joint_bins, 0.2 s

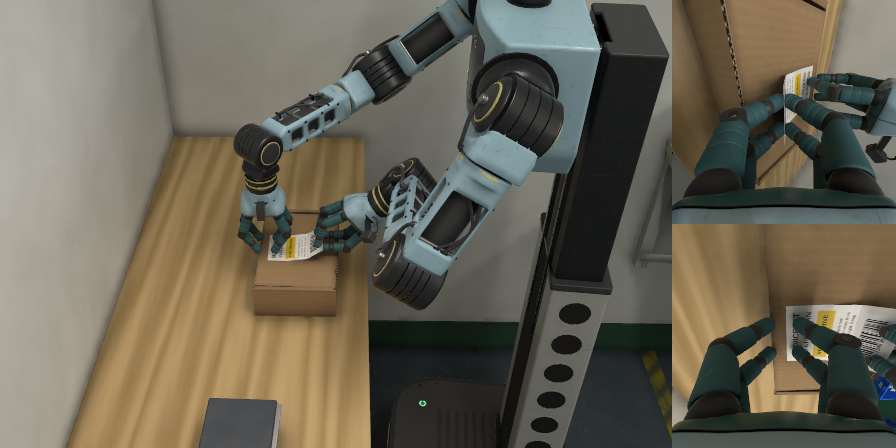R joints 48 -2 -63 59 41 -87 -135, 483 23 86, -1 0 -100, -99 -11 1, 17, tips 19 -16 131, 19 17 131, -19 17 132, -19 -17 131. L joints 29 19 -94 106 -23 -93 -81, 375 13 95, 77 8 -63, 63 7 78, 0, tips 19 6 130, 19 -5 131, -19 -4 131, -19 7 131. Torso joints 830. Base. Camera 207 1138 1045, 10 -77 -63, -99 -12 0

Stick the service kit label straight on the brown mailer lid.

128 128 128 129 128 128 128 43 128 128 128 128 128 128 128 128 128 128 128 128 128 128 128 128 128 128 128 0 128 130 129 128 127 129 128 127 128 128 129 128 128 128 128 128
